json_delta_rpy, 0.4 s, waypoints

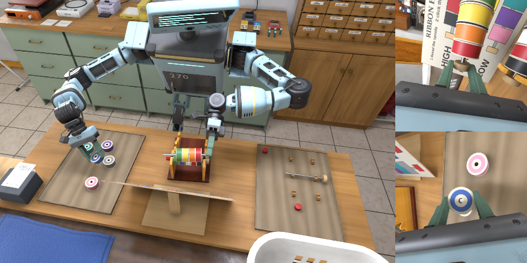R 595 -301 103, 30 44 -84, 29 -89 -36, 49. L 580 169 203, 91 -1 -40, -40 -7 -91, 30. Base. Camera 1169 232 955, -67 -12 -73, -18 98 0

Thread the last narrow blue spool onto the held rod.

{"right": {"position": {"x": 11.1, "y": 74.0, "z": 36.8}, "rotation": {"roll": 19.9, "pitch": 17.6, "yaw": -9.3}, "grip": 0.35}, "left": {"position": {"x": -0.2, "y": -0.2, "z": 0.2}, "rotation": {"roll": -0.2, "pitch": -0.1, "yaw": 0.0}, "grip": 0.00}, "base": {"forward": 0.0, "left": 0.2, "turn_left": 0.0}}
